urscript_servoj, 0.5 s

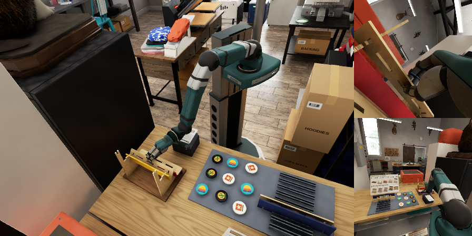R joints 81 70 84 -62 -14, 180 -747 1004, -2 -80 -60, 28 -59 76, 7, tips 15 37 123, 24 59 125, 6 59 125. Torso joints 782. Base. Camera 831 -872 1845, -67 31 -68, 52 84 -13
servoj([1.4205, 1.2170, 1.4579, -1.0796, -0.2361])
rq_move(237)
set_thumb([0.015, 0.037, 0.123])
set_index([0.024, 0.059, 0.125])
set_middle([0.006, 0.059, 0.125])
set_torso([0.782])
set_base([0.000, 0.000, 0.0000])

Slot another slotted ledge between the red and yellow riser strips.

servoj([1.4348, 1.2151, 1.4903, -1.1007, -0.0600])
set_index([0.024, 0.058, 0.125])
set_middle([0.006, 0.058, 0.125])
